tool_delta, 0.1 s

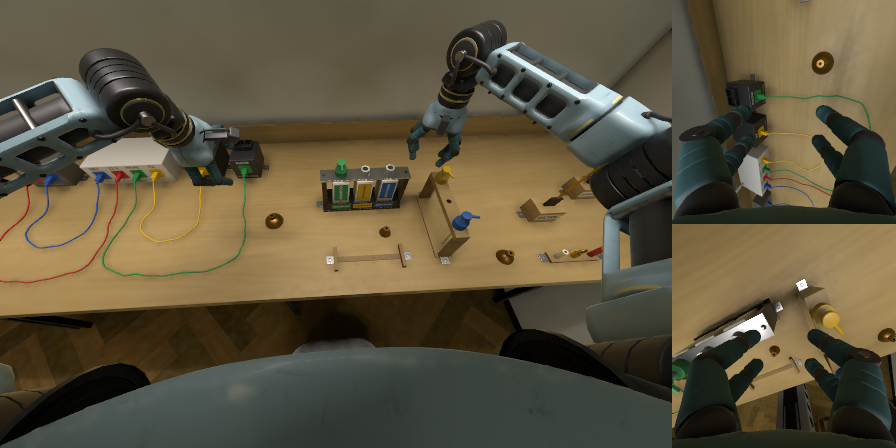R 231 385 446, -1 100 0, 92 1 -38, 48, tips 18 -32 131, 19 32 131, -19 32 131, -19 -32 131. L -255 347 372, -2 90 43, 5 43 -90, 66, tips 19 41 131, 19 -42 131, -19 -42 131, -19 41 131. Base. Camera 598, 0 85 53, 100 0 0

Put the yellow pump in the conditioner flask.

R516542510499500441499t500500500i500500500m500500500r500500500 L500500500500500500499t500501500m500500500r500500500 B500500500
